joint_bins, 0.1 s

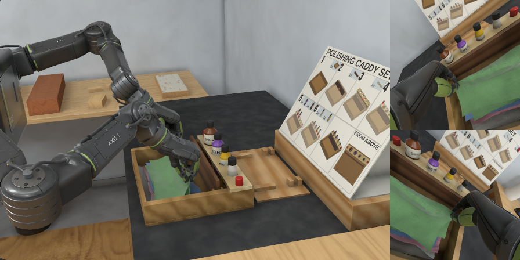R joints 63 57 -63 112 49 -72 54, 523 -238 84, 4 6 -100, 100 1 4, 0, tips 16 47 123, 16 61 125, 6 45 63, -10 43 56, -22 42 51. L joints 103 13 -111 100 -123 69 -79, 520 -22 83, 5 -6 -100, -100 -3 -5, 0, tips 16 -47 122, 16 -62 124, 7 -45 63, -10 -43 56, -22 -42 51. Torso joints 371. Base. Camera 371 -1125 591, 19 90 -39, 97 -22 -5

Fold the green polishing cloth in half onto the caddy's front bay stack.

125 127 127 126 122 133 129 0 128 128 128 128 128 128 128 128 128 128 128 128 128 128 128 126 128 127 126 124 126 129 0 128 128 128 128 128 128 128 128 128 128 128 128 128 128 128 128 128 128 128
